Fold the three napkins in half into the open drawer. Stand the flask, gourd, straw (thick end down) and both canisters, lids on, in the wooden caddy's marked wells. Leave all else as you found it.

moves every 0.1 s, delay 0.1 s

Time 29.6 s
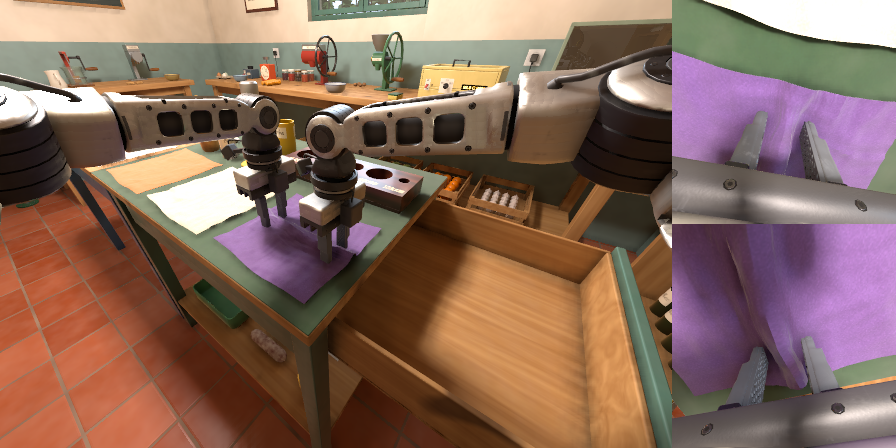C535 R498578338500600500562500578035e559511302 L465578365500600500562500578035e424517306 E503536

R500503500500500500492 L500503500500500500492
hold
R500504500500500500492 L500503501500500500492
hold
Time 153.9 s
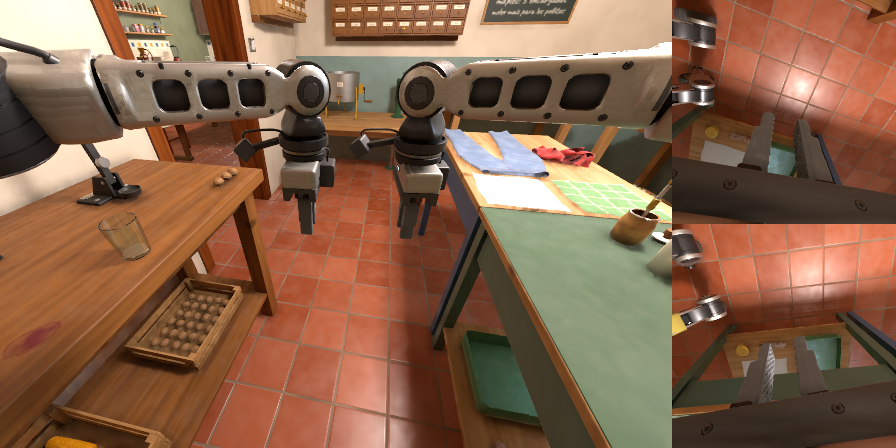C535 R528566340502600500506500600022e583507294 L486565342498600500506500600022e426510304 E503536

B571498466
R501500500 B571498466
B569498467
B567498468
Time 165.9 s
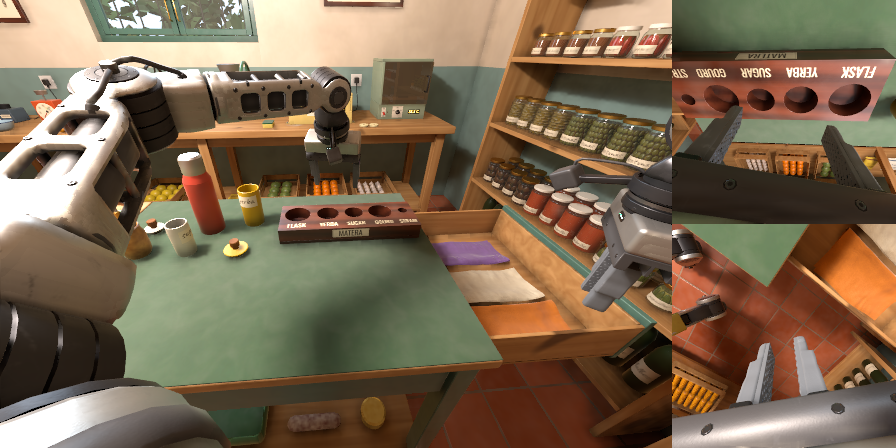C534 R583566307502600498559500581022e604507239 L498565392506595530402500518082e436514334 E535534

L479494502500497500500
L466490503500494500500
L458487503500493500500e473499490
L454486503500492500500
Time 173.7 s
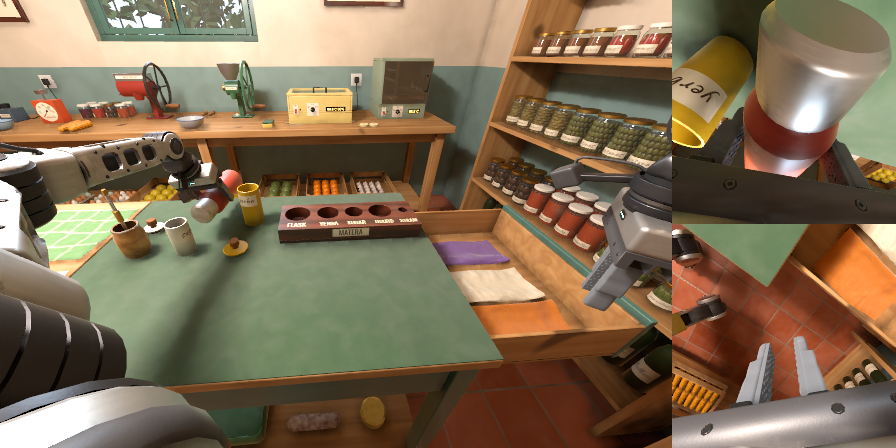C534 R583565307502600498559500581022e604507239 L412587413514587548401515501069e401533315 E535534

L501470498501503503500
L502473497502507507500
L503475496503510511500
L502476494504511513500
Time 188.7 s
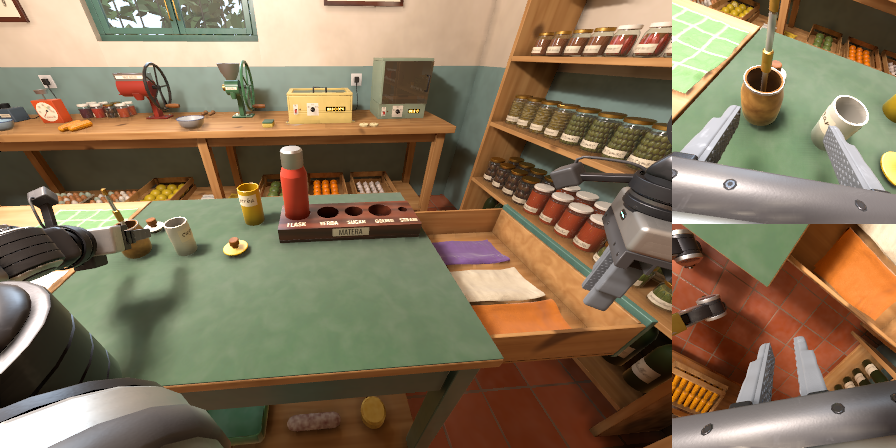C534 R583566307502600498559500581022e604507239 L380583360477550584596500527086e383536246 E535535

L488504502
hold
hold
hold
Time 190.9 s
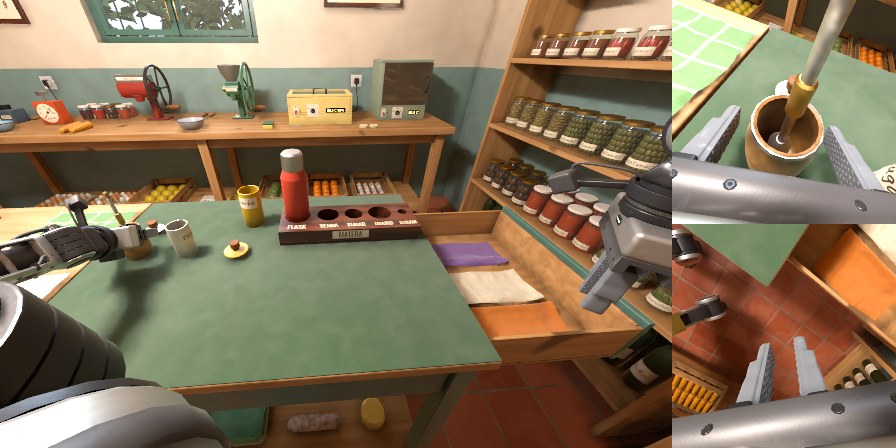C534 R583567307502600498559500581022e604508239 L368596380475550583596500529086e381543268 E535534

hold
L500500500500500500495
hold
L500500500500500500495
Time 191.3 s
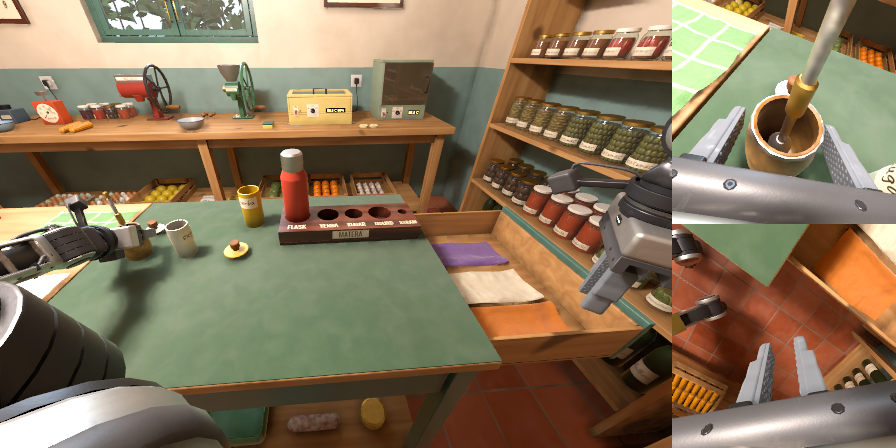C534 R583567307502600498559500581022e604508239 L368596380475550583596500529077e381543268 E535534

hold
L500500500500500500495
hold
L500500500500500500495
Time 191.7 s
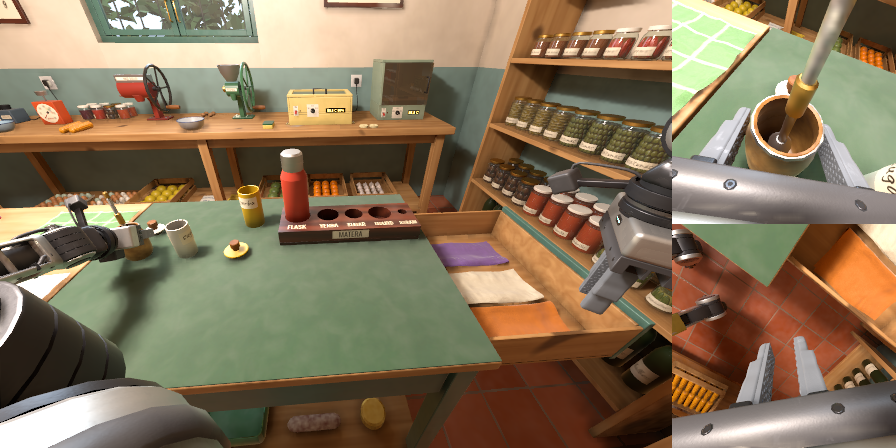C534 R583567307502600498559500581022e604508239 L368596380475550583596500529067e381543268 E535534

hold
L500500500500500500495
hold
hold
hold
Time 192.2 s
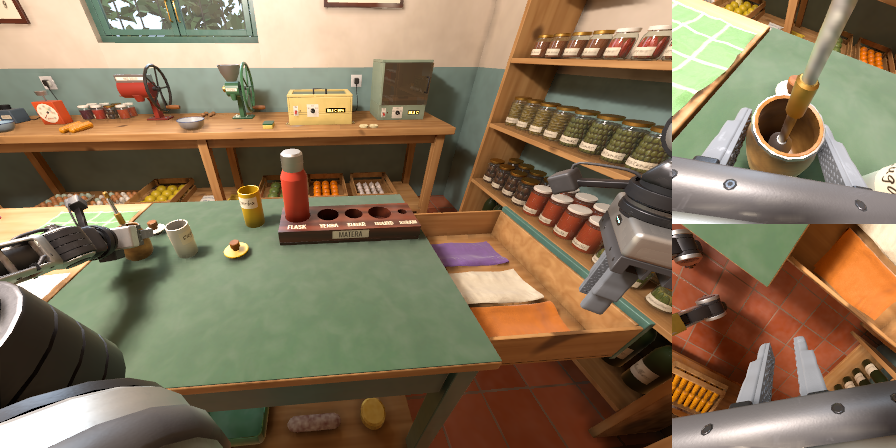C534 R583567307502600498559500581022e604508239 L368596380475550583596500529064e381543268 E535534

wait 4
L501494498e499499496
L503488497e499496494
L505482495
L508478491
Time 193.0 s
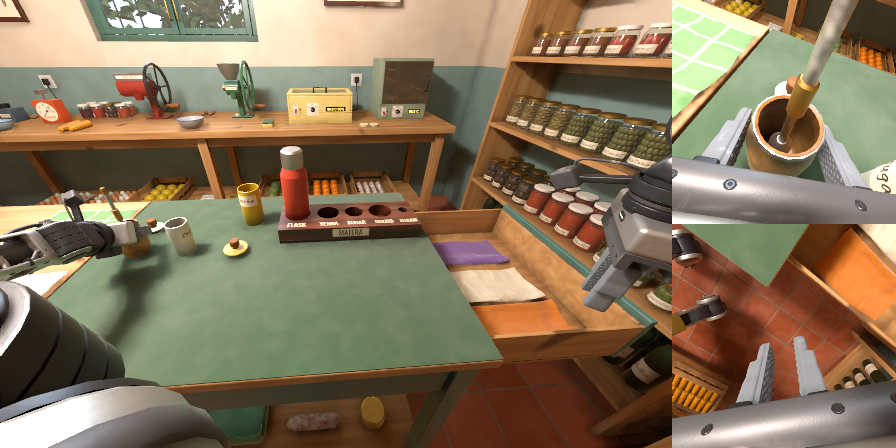C534 R583566307502600498559500581022e604507239 L369593380475551583596500529064e381541266 E535534

L515477485500502500500
L521477480500503500500
L525481477501503500500e501492474
L527485476501503500500e502498473
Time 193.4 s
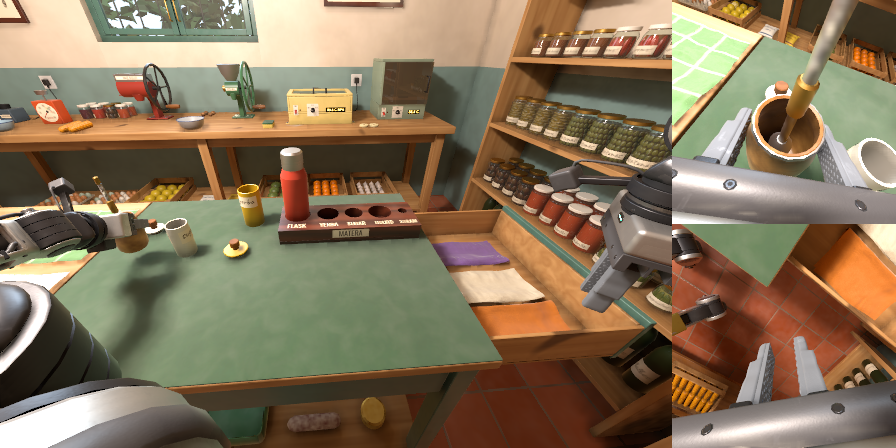C534 R583566307502600498559500581022e604507239 L375584374477551583596500527064e381535259 E535534

L530487478500503500500e502499477
L533488481500504500500e504497484
L536493488500504500500e501500491
L538496494500504500500e500504500
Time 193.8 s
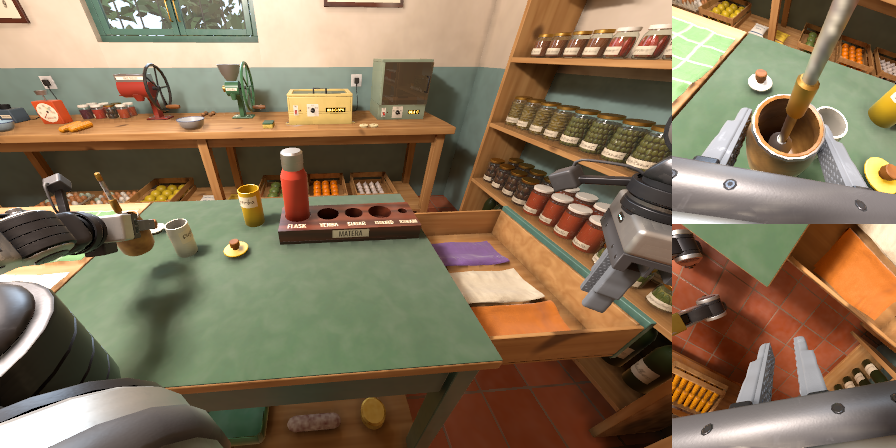C534 R583566307502600498559500581022e604507239 L388578364481550584597500523064e382533249 E535534

L540498500500505500500e499509509
L541499502500505500500
L541499503500504500500
L541500503500504500500
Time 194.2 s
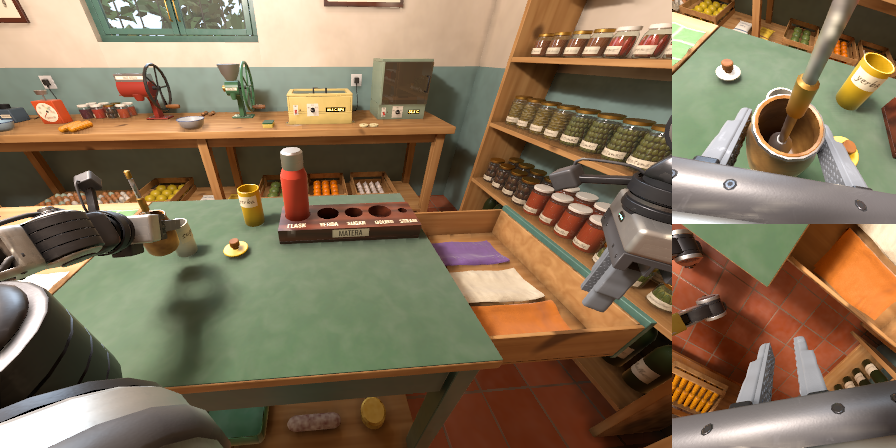C534 R583566307502600498559500581022e604507239 L405576363486550585599500516064e382536252 E535534

L541499504500505500500e498508524
L541499503500505499500e500508527
L540500503500504499500e501506531
L540499503500504500500e502504534
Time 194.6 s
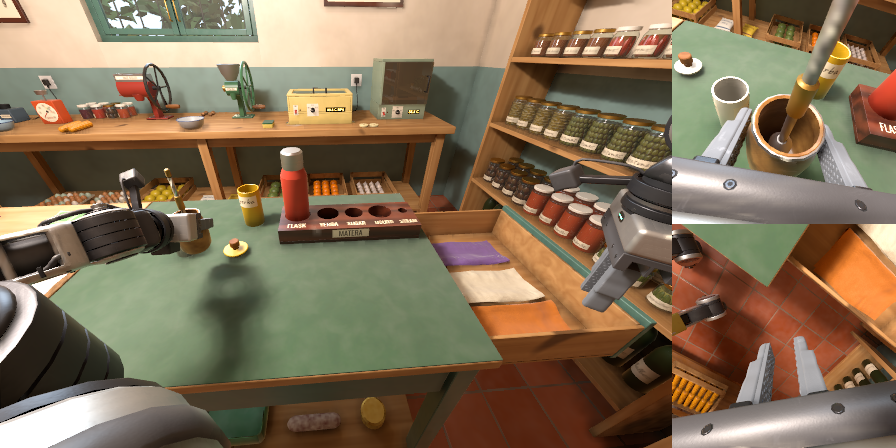C534 R583566307502600498559500581022e604507239 L423576365492550586600500510064e381539263 E535534

L541499504500505500500e504502537
L540499506500505500500e506499540
L540500509500505500500e510498544
L539500511500505500500e514498545
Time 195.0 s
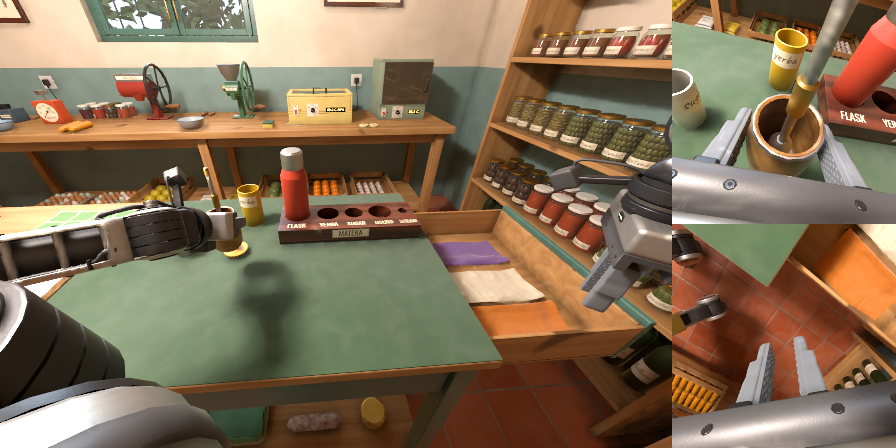C534 R583566307502600498559500581022e604507239 L440576367497550586600500503064e382540279 E535534

L538500513500505500500
L538500513500505500500
L539499514500505500500
L538500514500505500500
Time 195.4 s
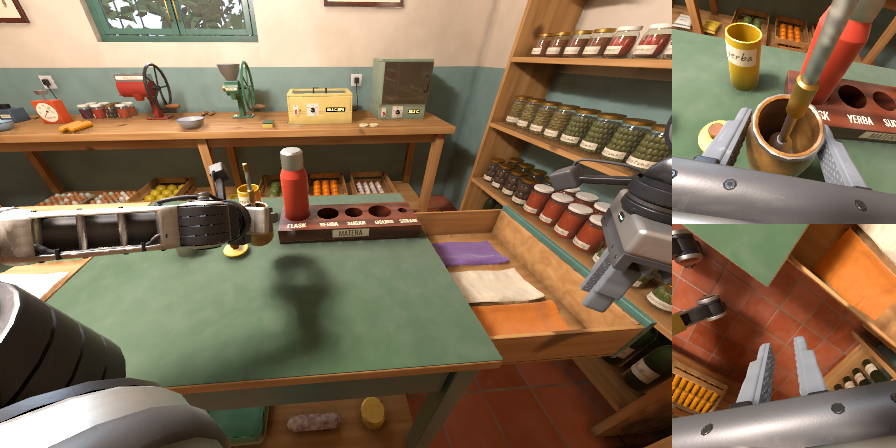C534 R583566307502600498559500581022e604507239 L457576372504550586600500496064e389538298 E535534

L538500514500505500500
L538500513500505500500
L538500513500505500500
L538499514500505500500
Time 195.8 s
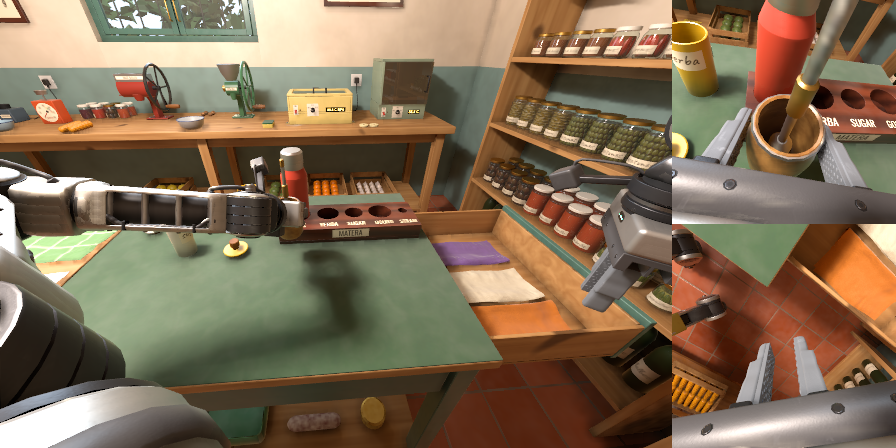C534 R583566307502600498559500581022e604507239 L473576378510550586599500489064e399535314 E535534

L539499514500505499500e530492525
L539499513500505500500e532492524
L538499513500505500500e532492521
L537500514500505500500
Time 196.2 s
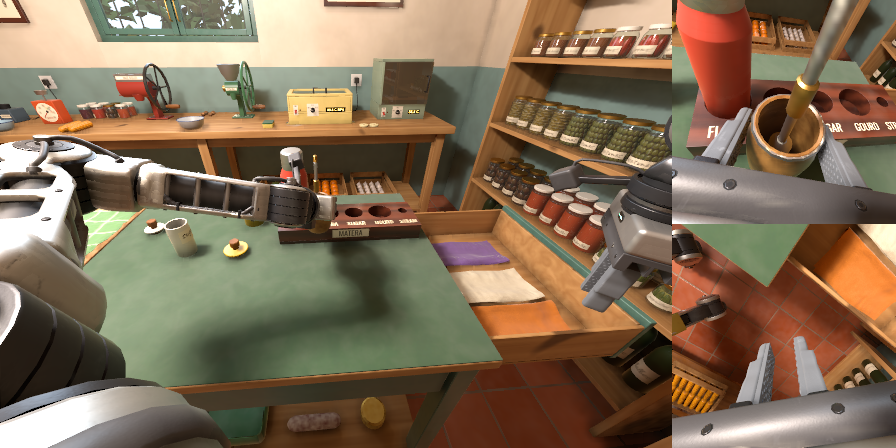C534 R583566307502600498559500581022e604507239 L490576385516550585598500482064e412532325 E535534

L537500515500505500500
L536500517500505500500
L534500520500505500500
L532500523500504499500
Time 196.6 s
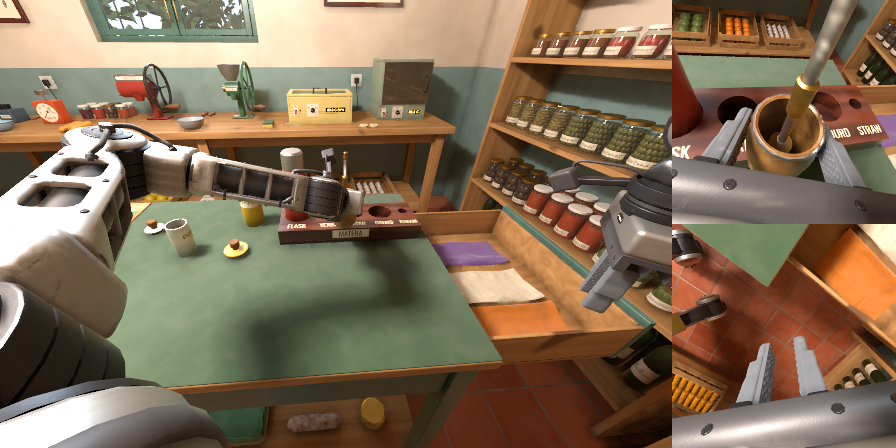C534 R583566307502600498559500581022e604507239 L506577392522551583597500474064e426530333 E535534

L530500526500503500500
L529501527500503500500
L528501527501503500500e530498506
L527501526501503500500
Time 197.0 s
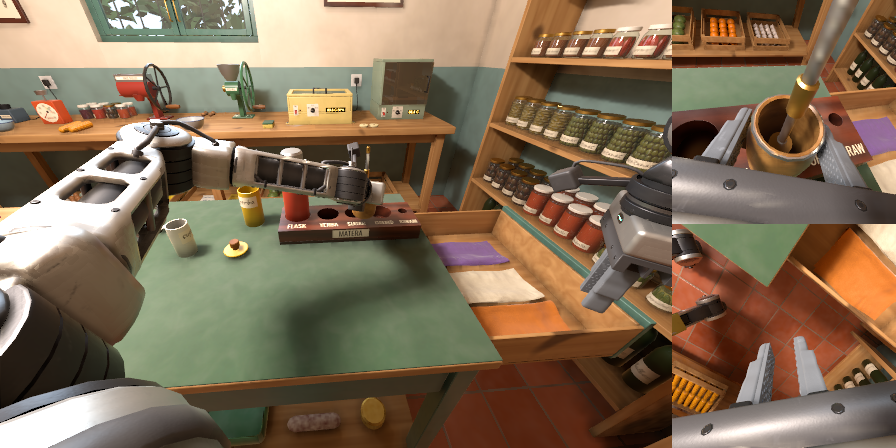C534 R583566307502600498559500581022e604507239 L520577403526551582595500470064e439530337 E535534

L524502524500503500500
L519505519500502500500
L512507513
L506508507
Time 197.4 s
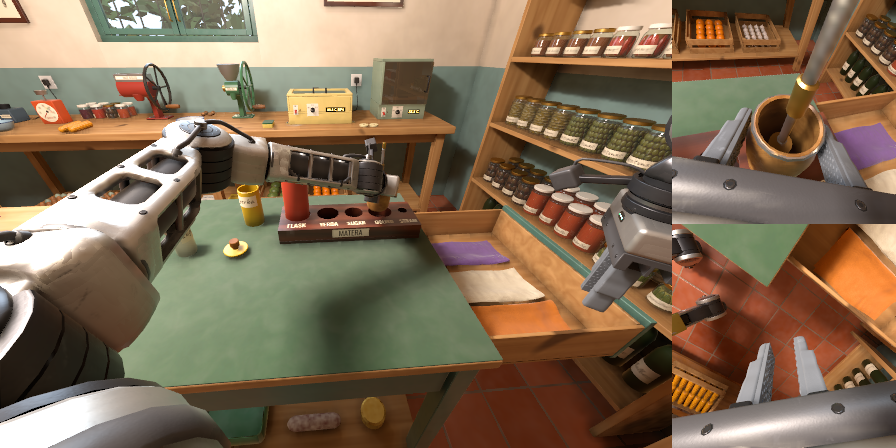C534 R583566307502600498559500581022e604507239 L530578413529551581594500466064e451530339 E535534

L501505503
L500502501
hold
hold
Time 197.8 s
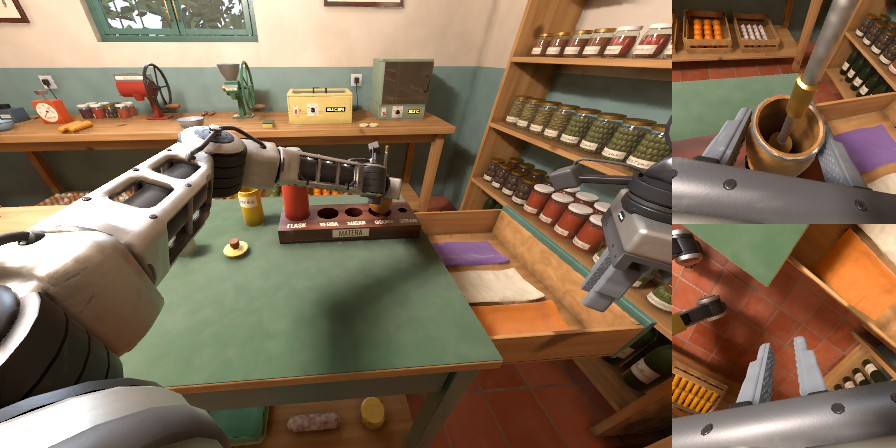C534 R583566307502600498559500581022e604507239 L532581415529550581594500466064e454532339 E535534

hold
L500502500
L499504500
L499505500500500499500
L499505500
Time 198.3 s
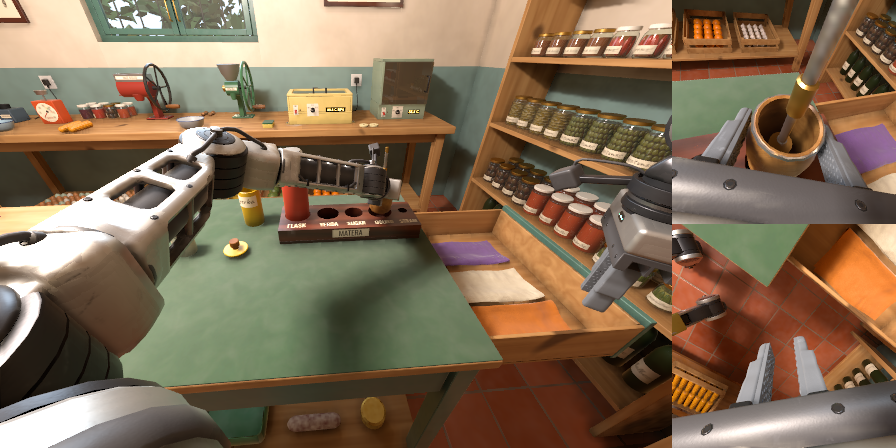C534 R583566307502600498559500581022e604507239 L532582415529550581594500466064e454533339 E535534

L500505500
L500505500
L500505500
L500505500
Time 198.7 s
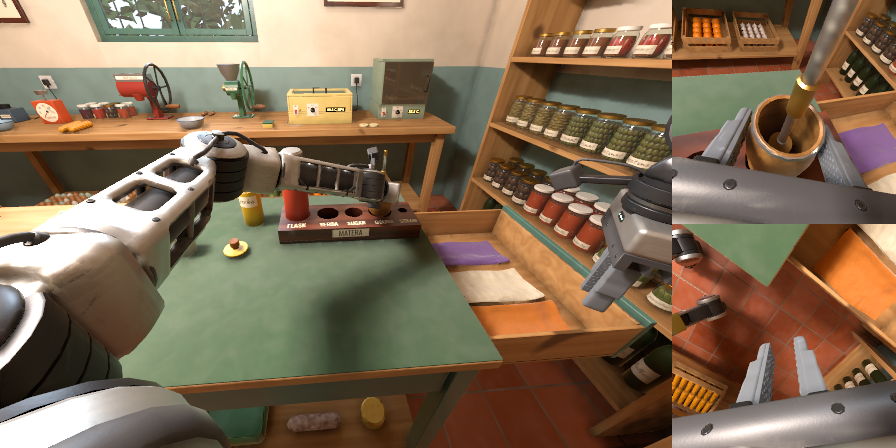C534 R583566307502600498559500581022e604507239 L532584415530550581594499466064e454534339 E535534

L501504500
L500504500
L500505500
L500506500
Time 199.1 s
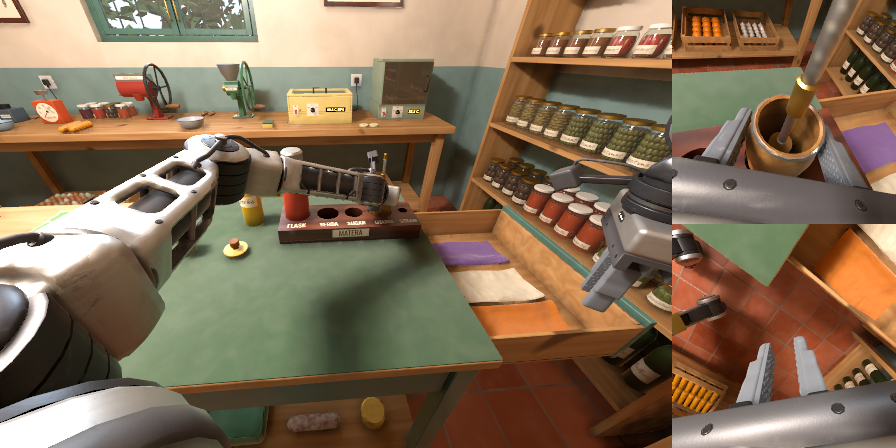C534 R583566307502600498559500581022e604507239 L532586415530550581594500466064e455535339 E535534

L500505499
L500504500
L500504500
L500505500
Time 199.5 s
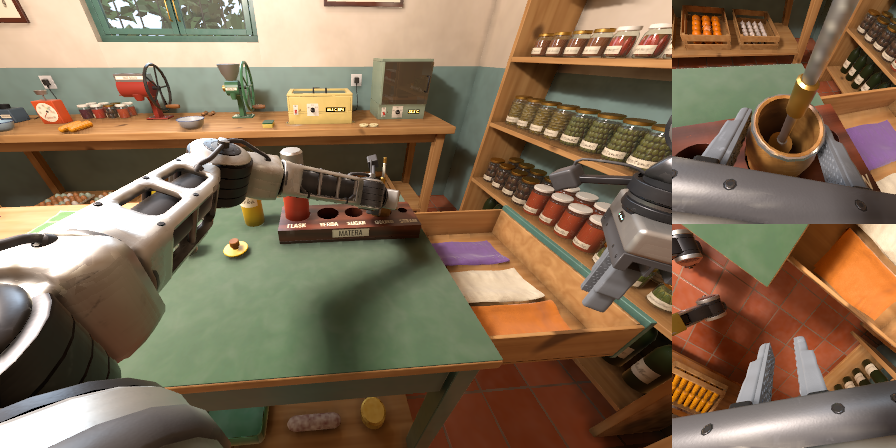C534 R583566307502600498559500581022e604507239 L532589415530550581594500466064e455536339 E535534

L500505500
L500505500
L500505499
L500505499
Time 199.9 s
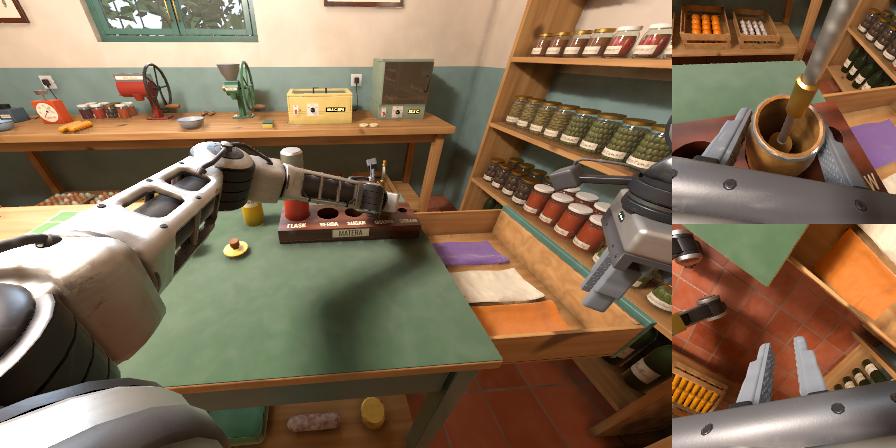C534 R583566307502600498559500581022e604507239 L532591415530550581594500466064e456538339 E535534

L500505500
L500504500
L500504500
hold
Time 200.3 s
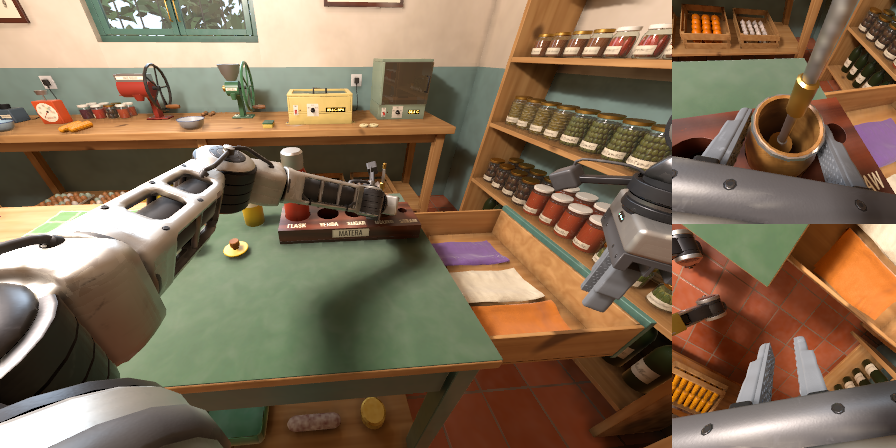C534 R583566307502600499559500581022e604507239 L532592415530550582594500466064e456539339 E535534

L500500500
hold
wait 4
L500501500499500500514
hold
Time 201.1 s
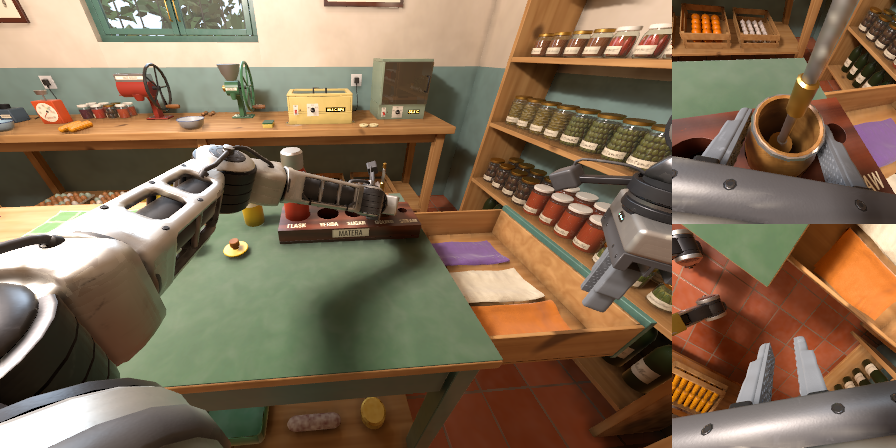C534 R583566307502600498559500581022e604507239 L532592415530550581594500466064e456539339 E535534

hold
hold
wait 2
L500498500
L500495500
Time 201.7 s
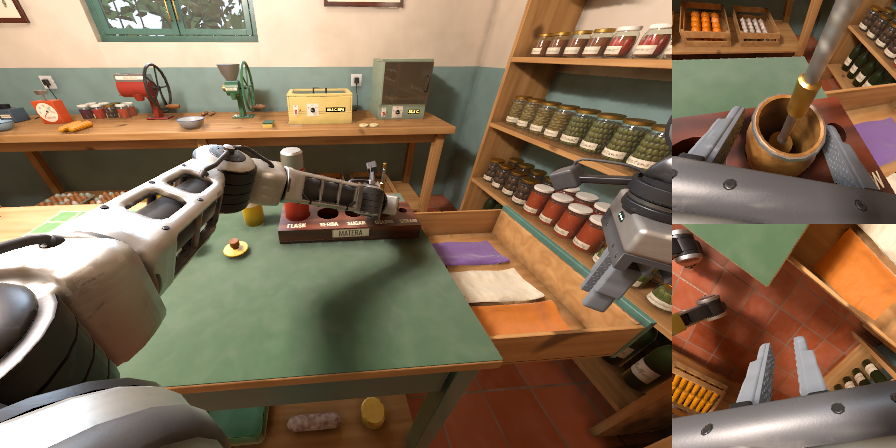C534 R583566307502600498559500581022e604507239 L532593415530551581594499466078e456538339 E535534

L499492500
L499488499
L500485499500501500500
L500484499
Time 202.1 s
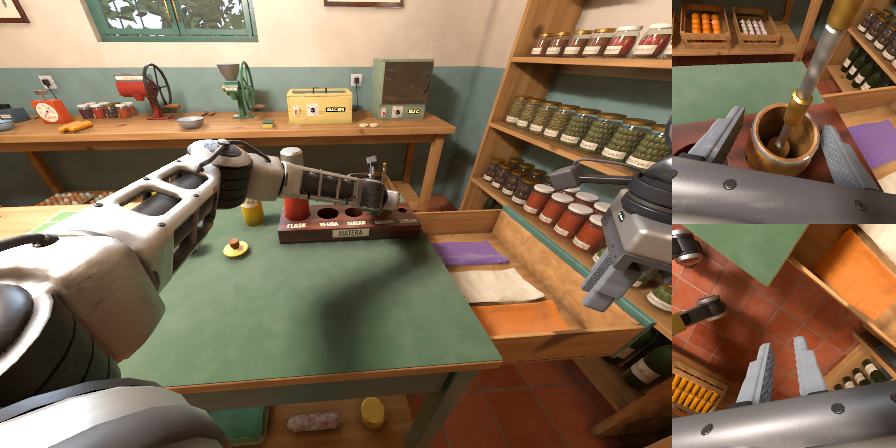C534 R583566307502600498559500581022e604507239 L532588415530551581594499466078e455537339 E535534

L499483499
L499484499
L500485500
L500489499500500501500
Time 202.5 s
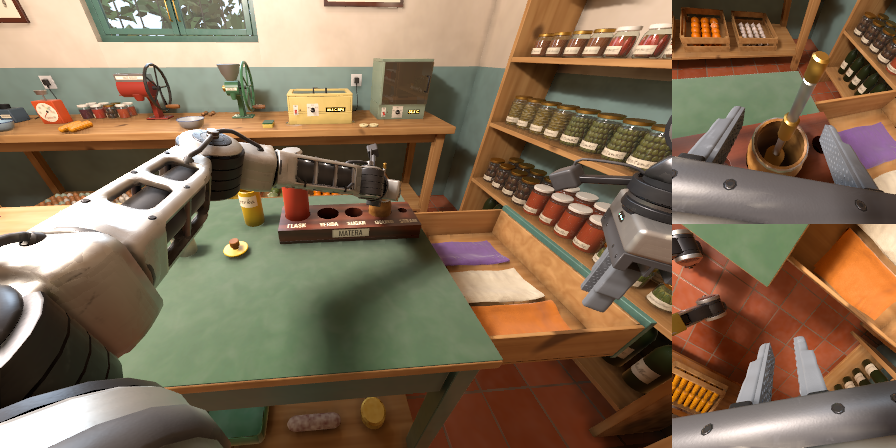C534 R583566307502600498559500581022e604507239 L532581414531551581594499465078e453533339 E535534

L500492500
hold
hold
L500500500
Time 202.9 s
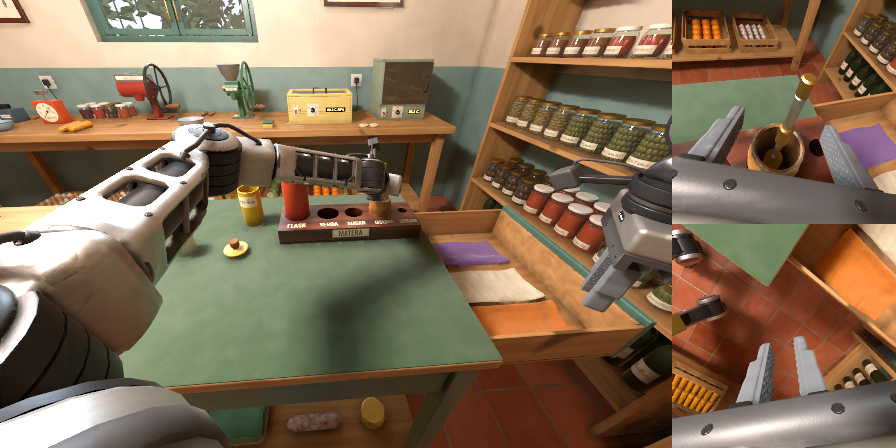C534 R583566307502600498559500581022e604507239 L532578414530551581594500465078e453531339 E535534

hold
L500500500500500500495
hold
L500500500500500500495
hold
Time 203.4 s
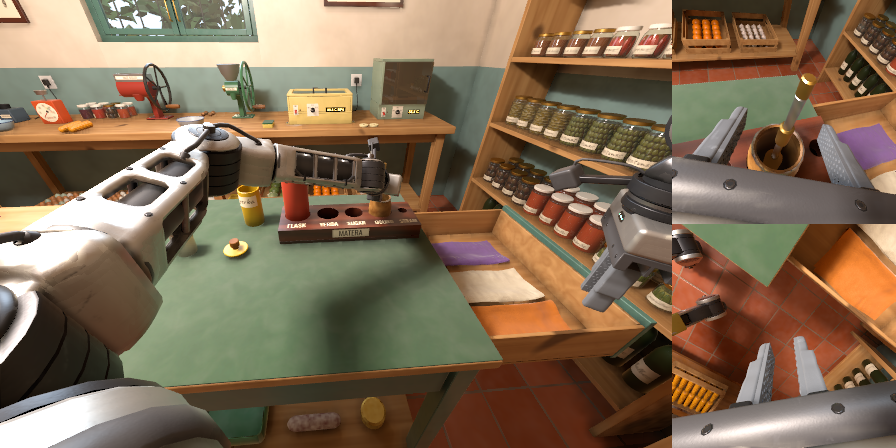C534 R583566307502600498559500581022e604507239 L532578414530551581594500465068e453531339 E535534

L500500500500500500495
hold
L500500500500500500495
hold
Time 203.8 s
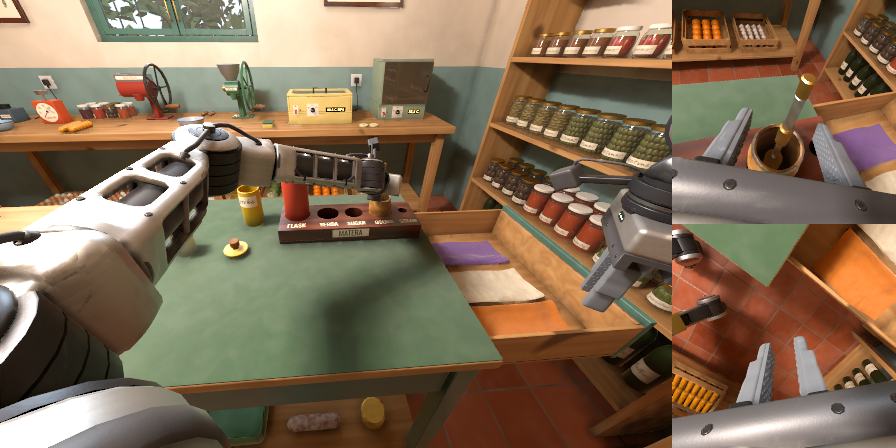C534 R583566307502600498559500581022e604507239 L532578414530551581594500465058e453531339 E535534

L500500500500500500495
hold
L500500500500500500495
hold
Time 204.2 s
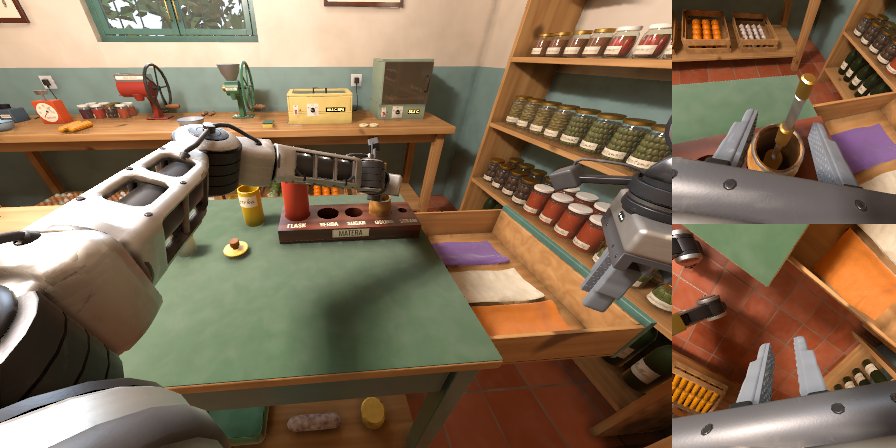C534 R583566307502600498559500581022e604507239 L532578414530551581594500465048e453531339 E535534

L500500500500500500495
hold
L500500500500500500495
hold
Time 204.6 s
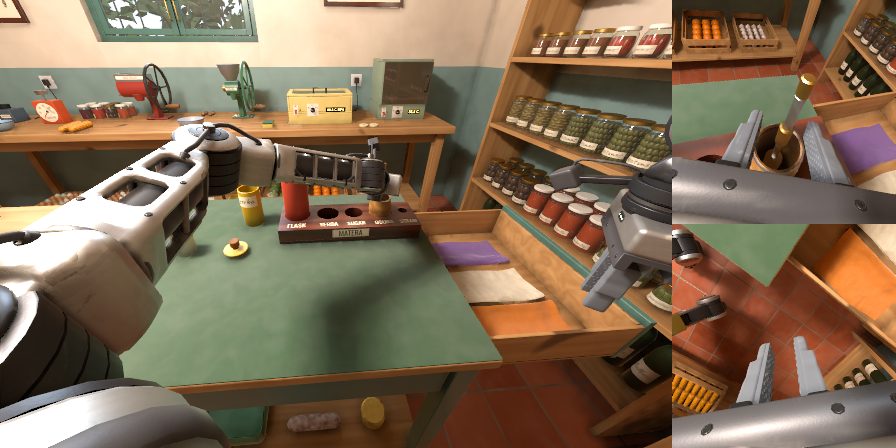C534 R583566307502600498559500581022e604507239 L532578414530551581594500465038e453531339 E535534

L500500500500500500495
hold
L500500500500500500495
hold
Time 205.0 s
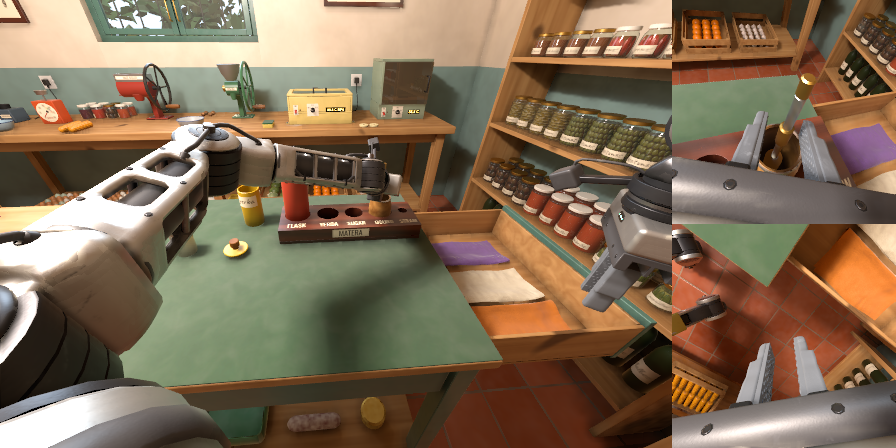C534 R583566307502600498559500581022e604507239 L532578414530551581594500465028e453531339 E535534

L500500500500500500495
hold
L500500500500500500495
hold
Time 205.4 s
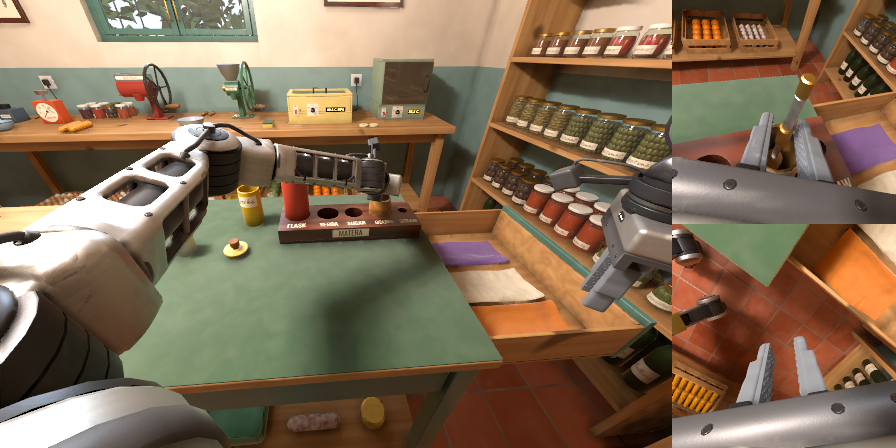C534 R583566307502600498559500581022e604507239 L532578414530551581594500465018e453531339 E535534

L500500500500500500495
hold
L500500500500500500496
hold
L500500500500500500496
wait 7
L500497500
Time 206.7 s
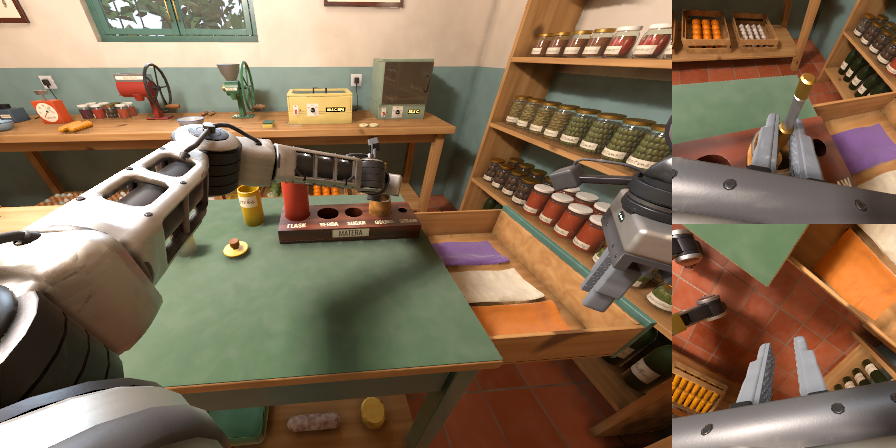C534 R583566307502600498559500581022e604507239 L532578414530551581594500465012e453531339 E535534

L500494500
L500489500
L500485500
L500481500
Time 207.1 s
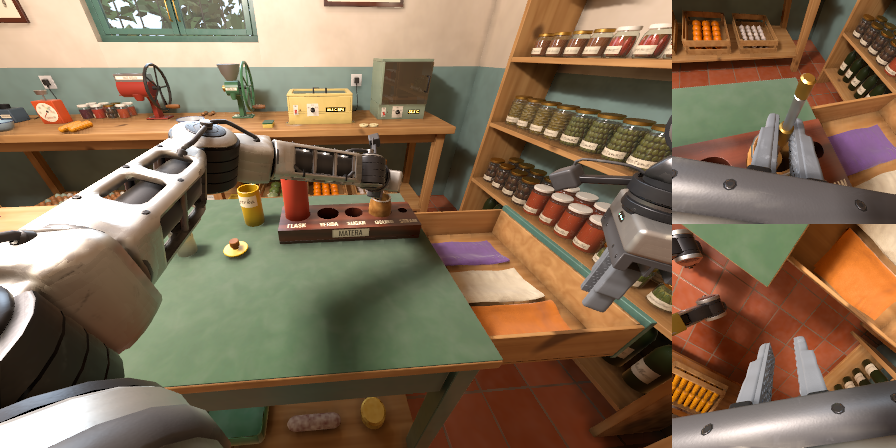C534 R583566307502600498559500581022e604507239 L532575414530551581594500465012e452530339 E535534

L500479500
L500478500
L500478499
L500477500
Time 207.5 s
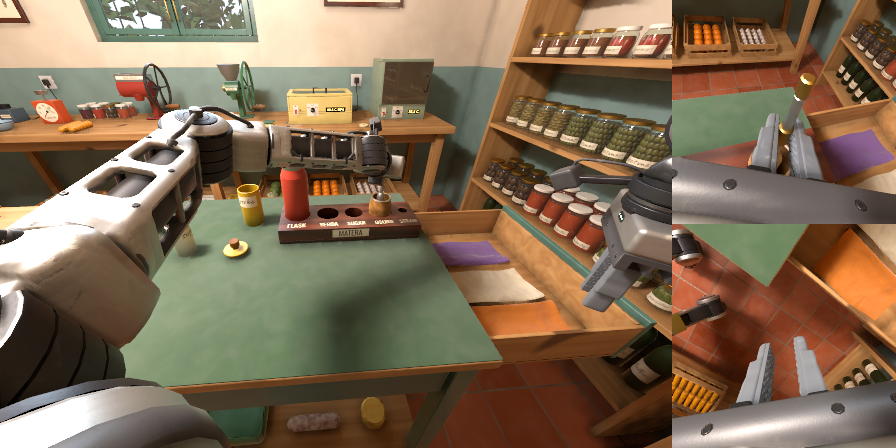C534 R583566307502600498559500581022e604507239 L531566414530551581594500465012e451526339 E535534

L501478500
L502479500e501488498
L505480500
L512485501
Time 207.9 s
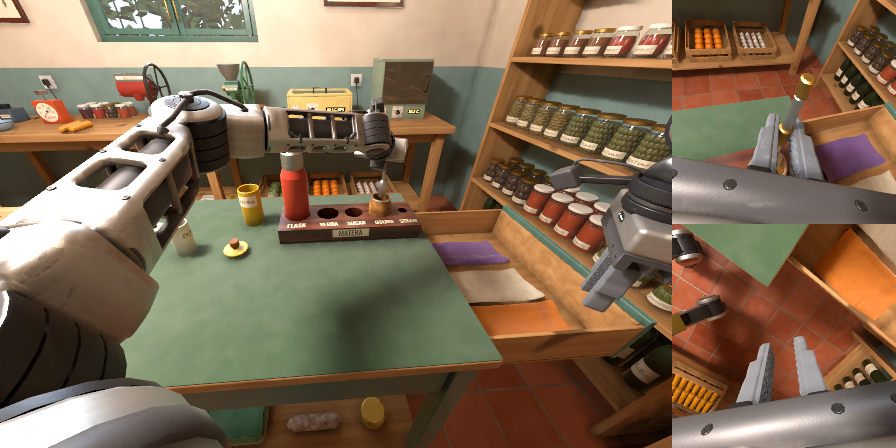C534 R583566307502600498559500581022e604507239 L532557414530551581594500465012e451522338 E535534

L519492502
L522498502
L522500502
L522501502
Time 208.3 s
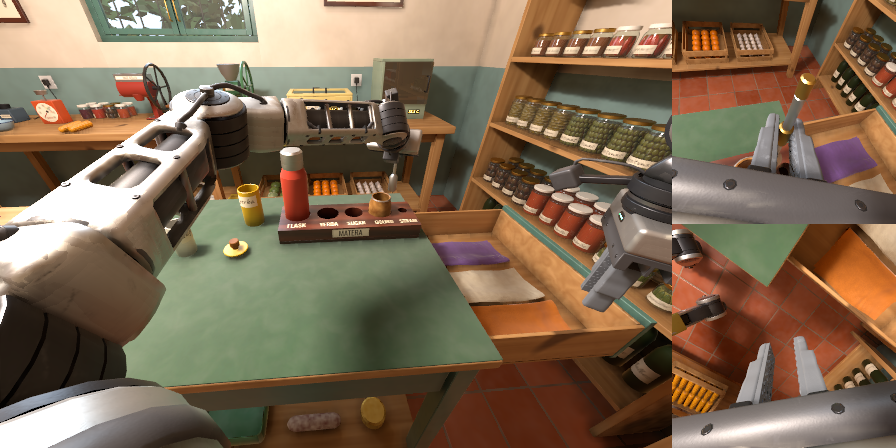C534 R583566307502600498559500581022e604507239 L540554415530551581594500465012e458520338 E535534

L521502502
L517508501
L512514501
L506519501
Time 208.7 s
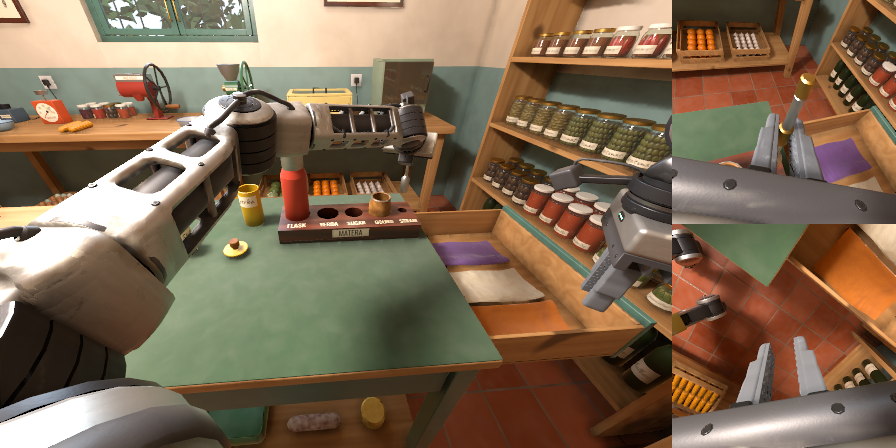C534 R583566307502600498559500581022e604507239 L548556416530551581594500465012e468522337 E535534

L502521501
L500519500
L500516500
L500512500
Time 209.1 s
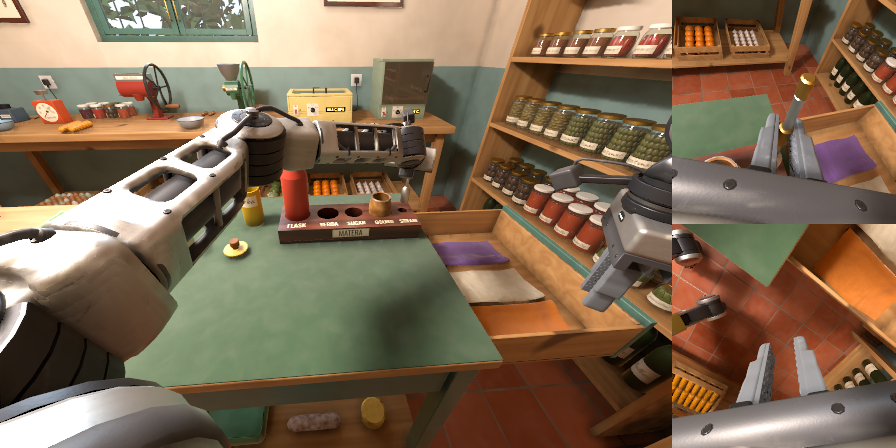C534 R583566307502600498559500581022e604507239 L549564416530551581594500465012e470526337 E535534

L500508500
L500504500
hold
hold
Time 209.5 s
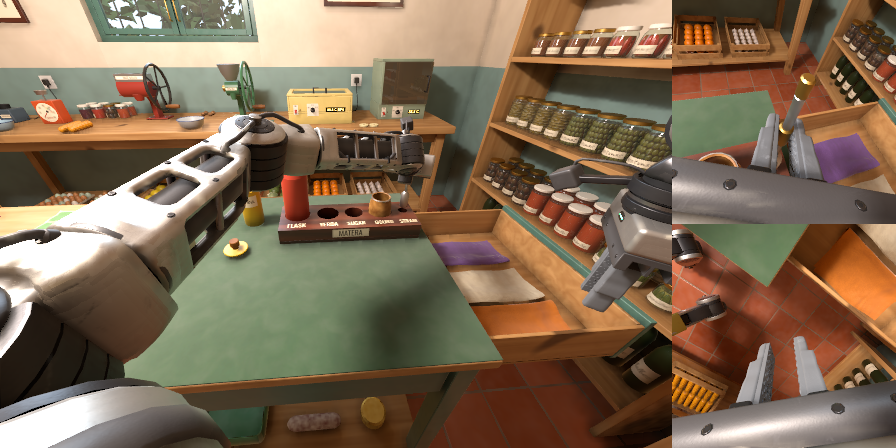C534 R583566307502600498559500581022e604507239 L549567416530551581594500465012e470528337 E535534

hold
L500501500
L500503500
L500505499
L500506499
L499506500
